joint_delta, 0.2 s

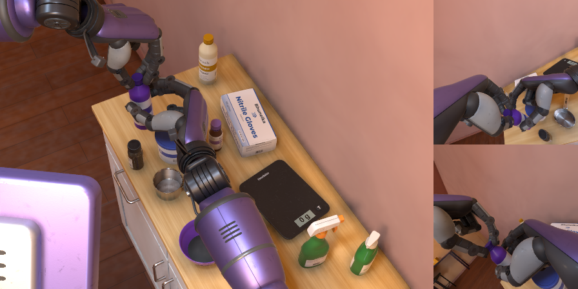R joints 71 -11 -81 70 -137 17 -78, 669 551 206, -33 91 -26, 94 34 0, 45, tips 26 45 217, 42 116 220, 11 117 219, -18 75 98, -39 73 89. L joints 141 80 -120 122 78 -74 45, 661 559 284, -2 2 -100, -100 -5 2, 16, tips 25 -61 217, 41 -103 219, 11 -104 219, -18 -75 98, -38 -73 89. Torso joints 398. Camera 183 -345 1388, 37 46 -81, 79 -61 2

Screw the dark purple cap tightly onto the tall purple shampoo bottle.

R501501499500502498499485t503535490i497481494m499484494r500501500l501499500 L487530516474568553336485t502470490i497514495m499517492r500499499l501500500
